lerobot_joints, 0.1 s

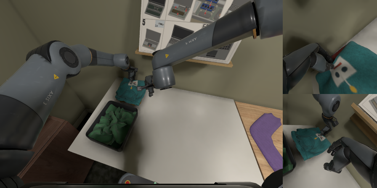R joints 128 48 -128 112 -113 37 -85, 530 -45 156, 8 1 -100, 98 17 8, 37, tips 17 20 123, 26 73 125, 6 74 124, -15 73 121. L joints 100 25 -144 48 -17 26 168, 732 69 63, -11 5 -99, -93 34 12, 0, tips 16 -39 124, 24 -54 126, 6 -53 126, -13 -48 121. Torso joints 685. Base. Head 0 49. Camera 128 0 587, 66 0 -75, 0 -100 0
{"right_j1.pos": 128.1, "right_j2.pos": 47.8, "right_j3.pos": -127.6, "right_j4.pos": 112.3, "right_j5.pos": -113.3, "right_j6.pos": 36.5, "right_j7.pos": -84.6, "right_grip.pos": 38, "right_thumb_x.pos": 16.8, "right_thumb_y.pos": 20.1, "right_thumb_z.pos": 123.2, "right_index_x.pos": 25.9, "right_index_y.pos": 73.3, "right_index_z.pos": 124.6, "right_middle_x.pos": 5.6, "right_middle_y.pos": 73.5, "right_middle_z.pos": 124.3, "right_ring_x.pos": -14.9, "right_ring_y.pos": 73.4, "right_ring_z.pos": 121.1, "left_j1.pos": 99.6, "left_j2.pos": 24.7, "left_j3.pos": -143.9, "left_j4.pos": 48.2, "left_j5.pos": -17.5, "left_j6.pos": 26.4, "left_j7.pos": 168.3, "left_grip.pos": 0, "left_thumb_x.pos": 16.4, "left_thumb_y.pos": -38.6, "left_thumb_z.pos": 124.3, "left_index_x.pos": 24.0, "left_index_y.pos": -53.7, "left_index_z.pos": 125.5, "left_middle_x.pos": 5.6, "left_middle_y.pos": -52.5, "left_middle_z.pos": 126.2, "left_ring_x.pos": -12.6, "left_ring_y.pos": -47.8, "left_ring_z.pos": 121.3, "t1.pos": 685.1, "forward.pos": 0.0, "left.pos": 0.0, "turn_left.pos": 0.0, "pan.pos": 0.0, "tilt.pos": 48.7}

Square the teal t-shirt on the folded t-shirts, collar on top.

{"right_j1.pos": 128.0, "right_j2.pos": 47.8, "right_j3.pos": -127.6, "right_j4.pos": 112.2, "right_j5.pos": -113.2, "right_j6.pos": 36.5, "right_j7.pos": -84.7, "right_grip.pos": 39, "right_thumb_x.pos": 17.0, "right_thumb_y.pos": 20.2, "right_thumb_z.pos": 123.2, "right_index_x.pos": 26.2, "right_index_y.pos": 74.2, "right_index_z.pos": 124.6, "right_middle_x.pos": 5.6, "right_middle_y.pos": 73.9, "right_middle_z.pos": 124.5, "right_ring_x.pos": -15.3, "right_ring_y.pos": 73.5, "right_ring_z.pos": 121.2, "left_j1.pos": 100.1, "left_j2.pos": 26.1, "left_j3.pos": -143.4, "left_j4.pos": 51.0, "left_j5.pos": -18.2, "left_j6.pos": 22.9, "left_j7.pos": 168.3, "left_grip.pos": 0, "left_thumb_x.pos": 22.5, "left_thumb_y.pos": -76.4, "left_thumb_z.pos": 104.6, "left_index_x.pos": 22.0, "left_index_y.pos": -31.2, "left_index_z.pos": 114.3, "left_middle_x.pos": 5.6, "left_middle_y.pos": -38.7, "left_middle_z.pos": 118.1, "left_ring_x.pos": -12.1, "left_ring_y.pos": -47.6, "left_ring_z.pos": 121.2, "t1.pos": 685.0, "forward.pos": 0.0, "left.pos": 0.0, "turn_left.pos": 0.0, "pan.pos": 0.0, "tilt.pos": 48.7}
